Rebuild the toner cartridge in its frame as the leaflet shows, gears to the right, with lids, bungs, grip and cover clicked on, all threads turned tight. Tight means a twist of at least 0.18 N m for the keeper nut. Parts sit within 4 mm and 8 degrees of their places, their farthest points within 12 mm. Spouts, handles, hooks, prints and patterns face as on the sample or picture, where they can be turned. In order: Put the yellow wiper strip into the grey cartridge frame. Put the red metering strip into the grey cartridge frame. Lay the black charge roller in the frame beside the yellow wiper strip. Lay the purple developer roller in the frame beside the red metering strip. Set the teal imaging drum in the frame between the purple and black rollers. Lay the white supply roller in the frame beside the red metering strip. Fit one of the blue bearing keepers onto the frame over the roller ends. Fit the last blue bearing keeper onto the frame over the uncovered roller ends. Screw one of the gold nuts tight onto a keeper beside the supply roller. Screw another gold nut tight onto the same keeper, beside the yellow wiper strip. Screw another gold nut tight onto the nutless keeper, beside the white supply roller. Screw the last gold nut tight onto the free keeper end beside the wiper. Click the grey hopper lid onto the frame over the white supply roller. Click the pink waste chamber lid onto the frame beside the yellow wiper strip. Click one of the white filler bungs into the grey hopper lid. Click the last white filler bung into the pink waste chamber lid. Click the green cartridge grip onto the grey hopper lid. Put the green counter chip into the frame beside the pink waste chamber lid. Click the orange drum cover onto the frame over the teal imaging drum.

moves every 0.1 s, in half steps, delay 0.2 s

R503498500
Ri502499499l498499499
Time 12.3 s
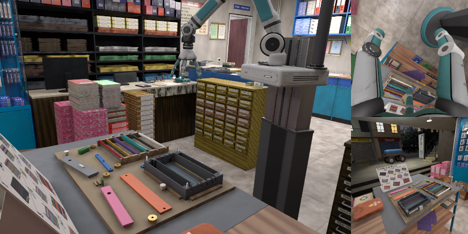C517 R517546630500600500531500405158t500410647i585472647m553573647r447573647l415472647e591418604

Ri510497495l490497495
Ri519494489l481494489
Ri518494489l482494489
Ri516495489l484495489
Ri512496491l488496491
hold
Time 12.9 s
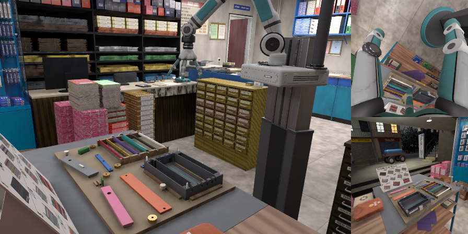C517 R517546629500600500531500405158t500410647i603466637m553573647r447573647l397466637e591418604

hold
R500500497
R496500480500506500500t500504500m498497500r502497500
R490498457500514500500t500507500m496494500r504494500
R483498430500526500500t500510500m494492500r506492500
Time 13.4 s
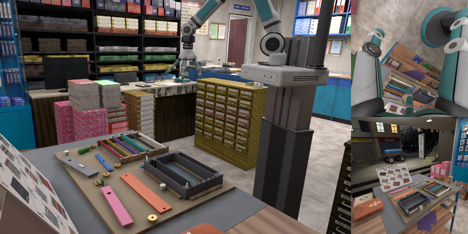C517 R517546629500600500531500405158t500410647i613463629m553573647r447573647l387463629e591418604

R476498408500536500500t500510500m494492500r506492500
R474498396500544500500t500509500m494492500r506492500
R473498390499550502500t500507500m494491500r506491500
R472500389499556502500t500505500m494491500r506491500
R471500390499558502500t500505500m494491500r506491500
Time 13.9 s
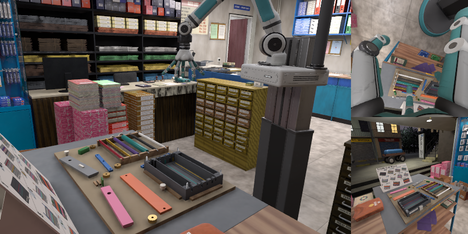C517 R511546607500600501500501400134t500425647i613463629m544561647r456561647l387463629e589418598

R472498391499560502500t500506500m493491500r506491500
R472498391497560500500t500507500m493491500r507491500
R472498391497556500500t500508500m493491500r507491500
R471498393499552502500t500508500m493491500r507491500
R474498398499546502500t500508500m493491500r507491500
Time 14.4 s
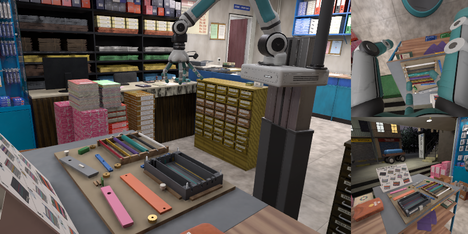C517 R503546576500600501449501414106t500434647i613463629m534547647r465547647l387463629e584421588

R477500407498538499500t500508500m493491500r507491500
R482498429498528499500t500509500m493490500r507490500
R487498454499518502500t500510500m493490500r507490500
R496498480t500510500m493490500r507490500
R501498496t500511500m493490500r507490500
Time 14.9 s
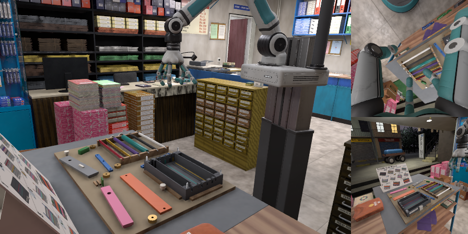C517 R496546552501600501422501437075t500447647i613463629m524534647r475534647l387463629e577426578

Rt500511499m493490499r507490499
Rt500511499m493490499r507490499
Rt500511500m493490500r507490500
Rt500511500m494491500r507491500
R502496504t500511500m497496500r503496500
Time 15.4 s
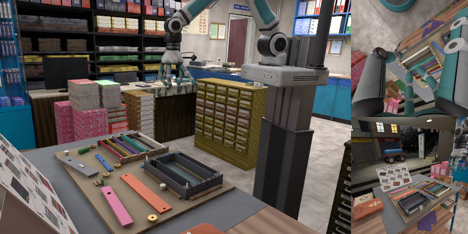C517 R496546550500600500421500438040t500464646i613463629m514520647r486520647l387463629e576426577

R502496507t500511500m497496499r503496499
Rt500511500
Rt500503498m497496498r503496498
Rt500511493i498501502m492489493r508489493l502501502
Rt500502500i500501500m500500501r500500501l500501500
